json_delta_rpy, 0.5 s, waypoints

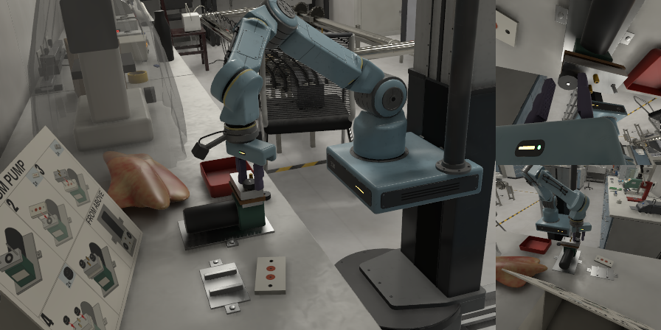R 544 341 121, 0 0 -100, 47 -88 0, 37. Camera 754 1292 570, -21 -89 -40, -96 26 -8

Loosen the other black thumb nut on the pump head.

{"arm": {"position": {"x": -2.0, "y": -3.8, "z": 7.4}, "rotation": {"roll": 0.2, "pitch": 0.4, "yaw": -10.9}, "grip": 0.56}}
